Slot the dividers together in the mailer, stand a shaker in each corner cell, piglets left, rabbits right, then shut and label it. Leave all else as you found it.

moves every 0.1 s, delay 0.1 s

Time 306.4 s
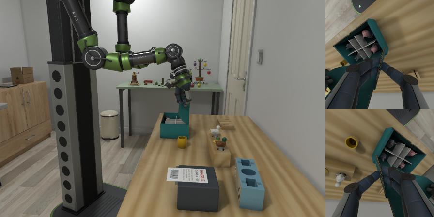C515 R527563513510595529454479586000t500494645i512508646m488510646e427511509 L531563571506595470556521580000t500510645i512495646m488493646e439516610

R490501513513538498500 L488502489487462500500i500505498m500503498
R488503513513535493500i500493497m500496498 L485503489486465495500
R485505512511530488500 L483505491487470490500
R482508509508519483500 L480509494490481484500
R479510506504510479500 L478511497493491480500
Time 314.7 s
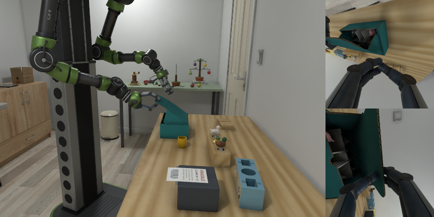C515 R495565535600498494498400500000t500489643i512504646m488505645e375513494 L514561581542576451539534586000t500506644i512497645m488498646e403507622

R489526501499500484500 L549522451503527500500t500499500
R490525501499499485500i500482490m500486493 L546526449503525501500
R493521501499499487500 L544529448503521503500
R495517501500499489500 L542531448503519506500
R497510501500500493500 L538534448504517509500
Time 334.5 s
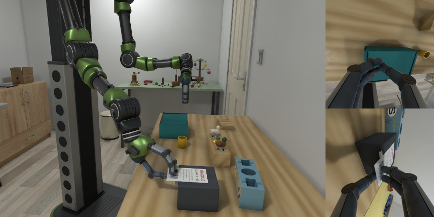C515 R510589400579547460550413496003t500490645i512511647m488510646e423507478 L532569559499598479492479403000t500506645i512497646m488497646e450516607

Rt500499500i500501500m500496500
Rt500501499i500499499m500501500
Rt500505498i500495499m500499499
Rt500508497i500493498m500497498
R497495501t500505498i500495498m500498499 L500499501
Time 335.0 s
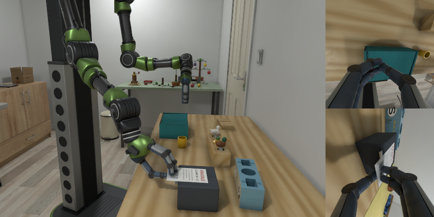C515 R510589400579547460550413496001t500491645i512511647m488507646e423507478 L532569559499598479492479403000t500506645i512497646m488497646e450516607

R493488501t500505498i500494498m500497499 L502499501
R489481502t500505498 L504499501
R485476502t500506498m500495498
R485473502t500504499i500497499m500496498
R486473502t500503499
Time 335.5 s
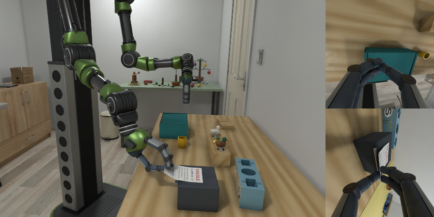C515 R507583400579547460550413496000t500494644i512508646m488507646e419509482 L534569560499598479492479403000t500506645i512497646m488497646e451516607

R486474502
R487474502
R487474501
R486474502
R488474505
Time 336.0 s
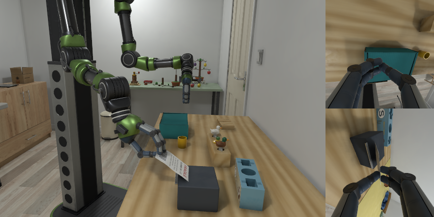C515 R501572400579547460550413496000t500493644i512508646m488507646e413512487 L534569560499598479492479403000t500506645i512497646m488497646e451516607

R491476512
R498478525499501499500
R505482542
R511485557499502499500
R514487566499502499500
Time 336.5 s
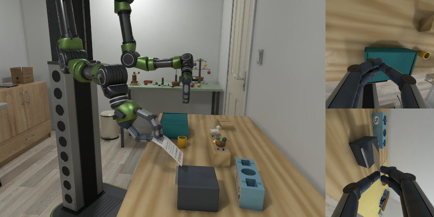C515 R500563410578546459549413496000t500493644i512508646m488507646e407514495 L533569559499598479492479403000t500506645i512497646m488497646e451516607

R514489571
R514491573500501499500t500505498i500496498m500495498
R513494574i500495498m500494498
R512496574501500500500
R511498574501500501500t500506497
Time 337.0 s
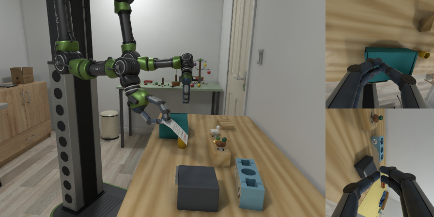C515 R505559440578546457549413496000t500493644i512508646m488506646e398516507 L534569560499598479492479403000t500506645i512497646m488497646e451516607

R511498574
R510498574501499501500
R509498574
R508498574501498500500
R508499574
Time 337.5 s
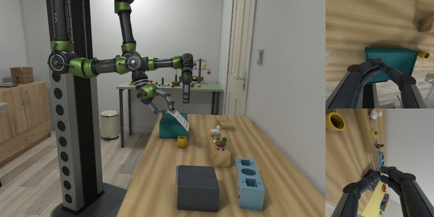C515 R510558471577547457550414495000t500494644i512508646m488506646e391516509 L534569560499598479492479403000t500506645i512497646m488497646e451516607

R507499574501498499500
R507500575
R506501575500498499500
R505502575
R504504574
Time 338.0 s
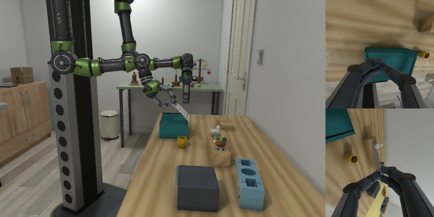C515 R513558503578547458549413495000t500494644i512508646m488506646e393516508 L534569560499598479492479403000t500506645i512497646m488497646e451516607

R503506574
R502509573
R501511570501499501500
R501510559501499502500
R500508545m500493497
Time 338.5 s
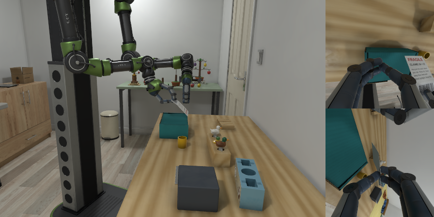C515 R514562533578547459550413496000t500494644i512508646m488506646e403516512 L534569560499598479492479403000t500506645i512497646m488497646e451516607

R499505529
R498503516500500501500t500503499i500498499m500495498
hold
hold
Ri500497499m500496498
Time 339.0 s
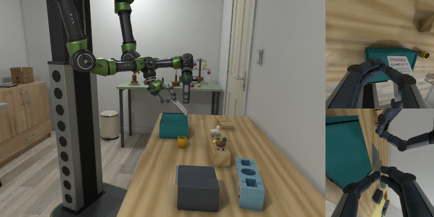C515 R514564544577548459551414496000t500493644i512509646m488506646e408515517 L534569560499598479492479403000t500506645i512497646m488497646e451516607

hold
hold
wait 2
R498500499 L498499499
L498499498
hold
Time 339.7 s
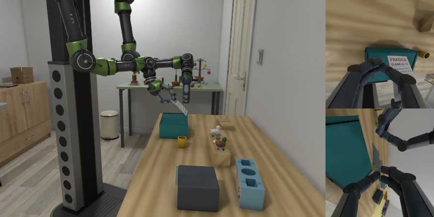C515 R514564543577548459551414496000t500493644i512509646m488506646e408515517 L534569560499598479492479403000t500506645i512497646m488497646e451516607

R499499499
hold
L499499500
hold
R497503499497497501500
R493509499492493504500
R491515499490491505500
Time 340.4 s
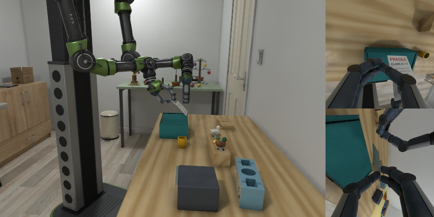C515 R514565543578548460552414498000t500493644i512509646m488506646e408515517 L534569559499598479492479403000t500506645i512497646m488497646e451516607

R492517499493493504500
R495517499496497502500
R496518499
R495518500 L497501495500499500500
R492519500 L495505487
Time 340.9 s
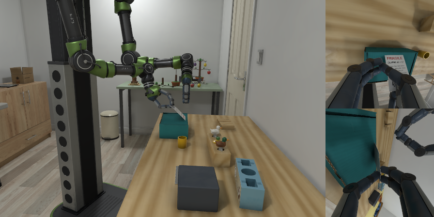C515 R511572543578548461555417509000t500493644i512509646m488506646e408515517 L533569559499598479492479403000t500506645i512497646m488497646e451516607

R490519500 L491509478
R489519500 L489511471500499500500
R490517500 L488512468
R492514500 L487513467
R495510500 L488513468500499500500
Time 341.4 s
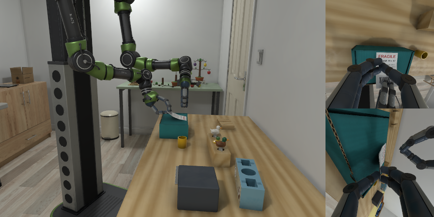C515 R508580543578548461555417509000t500493644i512509646m488506646e407515517 L530573549499598480493480402000t500506645i512497646m488497646e451516606

R496506500 L489511472
R498503500 L492508479
L495504488
hold
hold
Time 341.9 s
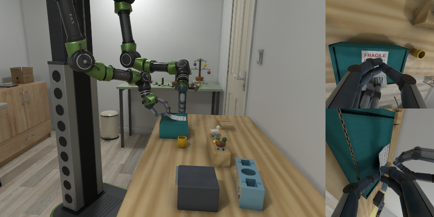C515 R507582543578548461555417509000t500493644i512509646m488506646e407515517 L527577540498598480494480402000t500506645i512497646m488497646e451516604

hold
L499507500
L499514500
L499519500
L499519500
L499515500
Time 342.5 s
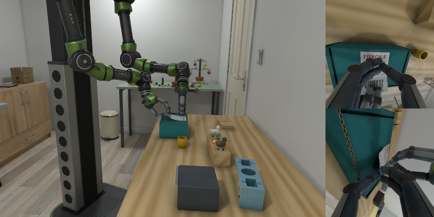C515 R507582543578548461555417509000t500493644i512509646m488506646e407515517 L527581540498598480494480402000t500506645i512497646m488497646e451516604

L499512500
L499510500
L498509500
L498508500
R499500500 L498507500500500500500
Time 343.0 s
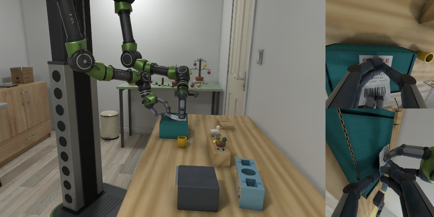C515 R507582543578548461555417509000t500493645i512509646m488506646e407515517 L527586540499598479494479402000t500507645i512498645m488498645e452515604

Lt500495498i500502500m500502500
Rt500505498i500496499m500495498 Lt500493497i500504499m500504499
Rt500504498i500497499m500496498
hold
hold
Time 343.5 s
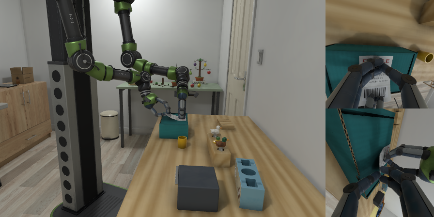C515 R507582543579548461555417509000t500493645i512509647m488506645e407515517 L527586540499598479494479402000t500506644i512499644m488499645e452515604

Rt500502499i500498499m500498499
Rt500500501i500499500m500500501
Rt500498500i500502500m500502500
Rt500497500i500503500m500503500
Rt500496500i500504500m500504500
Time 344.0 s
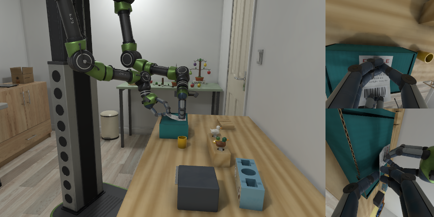C515 R507582543578548461555417509000t500492645i512509647m488506646e407515517 L527586540499598479494479403000t500506644i512500644m488499645e452515604

Rt500493500i500506500m500507500
Rt500492500m500507500
Rt500492500i500503500m500505501
Rt500494500m500503501
hold
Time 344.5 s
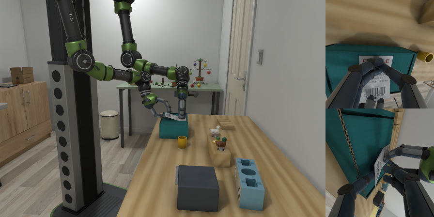C515 R507582543579548461555417509015t500483645i512516647m488514646e407515517 L527586540499598479494479403000t500506644i512500644m488499645e452515604

hold
hold
Rt500501500
Rt500502500
R498500500
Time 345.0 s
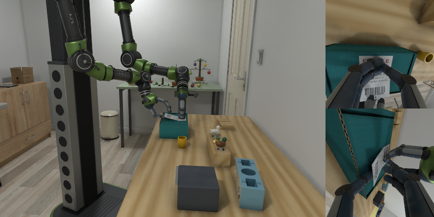C515 R507582543579548461555417509019t500480645i512516647m488515647e407515517 L527586540499598479494479403000t500506644i512500644m488500645e452515604

Rt500502500
R497499500t500502500
R496499501
R495499501t500502500
R493500501
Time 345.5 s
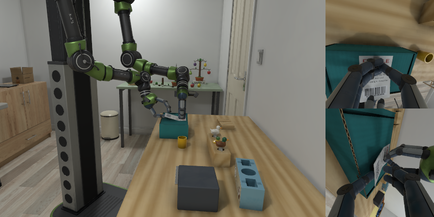C515 R507582543579548461555417509016t500482646i512516647m488515647e407515517 L527586540499598479494479403000t500506644i512500644m488500645e452515604

R492499501
R491499501
R490499501
R489500501
R490500500
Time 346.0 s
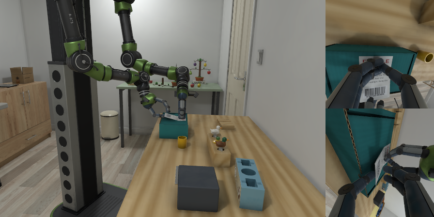C515 R505582543579548461555417509016t500483646i512516647m488515647e406515516 L527586540499598479494479403000t500506644i512500644m488500645e452515604

R492500500
Rt500500499
Rt500499500
hold
hold
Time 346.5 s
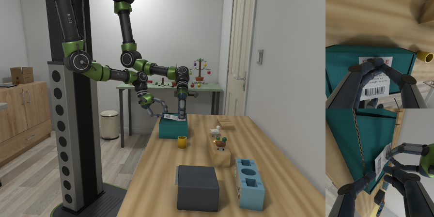C515 R502582543579548461555417509015t500483645i512516647m488515647e404516515 L527586540499598479494479403000t500506644i512500644m488500645e452515604

hold
hold
hold
R501500500
hold
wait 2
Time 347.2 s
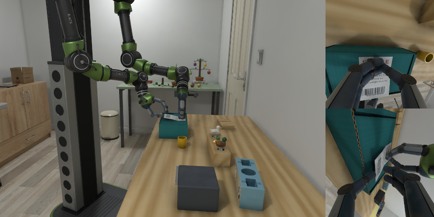C515 R503582543578548461555417509015t500483646i512516647m488515647e404515516 L527586540499598479494479403000t500506644i512500644m488500645e452515604

R492497500 L497499500
R482494501 L494492501
R472489502 L488487501
R466484502 L481484501
R466483502 L472486502m500504498
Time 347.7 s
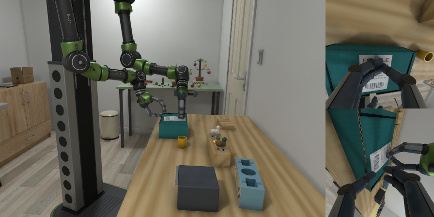C515 R499581544578548461555417509015t500483646i512516647m488515647e401516513 L526584540499598479494479402000t500506644i512499645m488499646e451516604

R471486502 L467491502
R482491501 L468498502
L474505502
L483510501
L491513501t500499500i500499500m500499500
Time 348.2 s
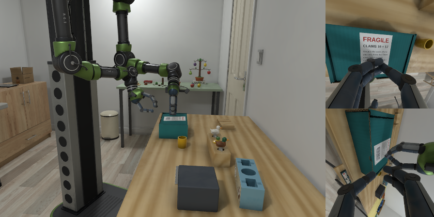C515 R488576544579548461555417509015t500483646i512516647m488515647e395516508 L514581541499598479494479402000t500506644i512499645m488499646e441516609

L496513500
L498511500
L499510500m500501500
L499509500
Lm500501500
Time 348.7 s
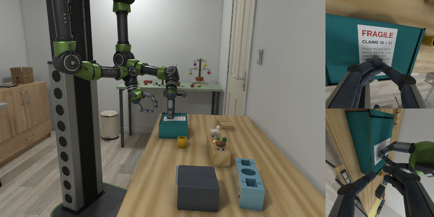C515 R489576544578548461555417509015t500483646i512516647m488515647e395516508 L512586541499598479494479402000t500506645i512498645m488498646e440516610

L499507500t500497499i500501501m500501500
Lt500494498i500503500m500503499
Lt500493497i500504499m500504498
Li500503499
hold
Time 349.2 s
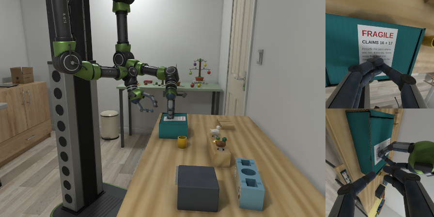C515 R488576544579548461555417509015t500483646i512516647m488515647e395516508 L512586541499598479494479403000t500506644i512500645m488499645e440516609

hold
R500495493t500496500i500504500m500505500 L499497501
R500488484t500490500i500510500m500510500 L498486502m500503499
R499480472i500509500 L497473505t500500499i500496500m500497500
R497472463500499500500 L495463511t500512501i500485502m500485502
R495466456t500498500 L489459524499500501500t500520501i500480501m500478501
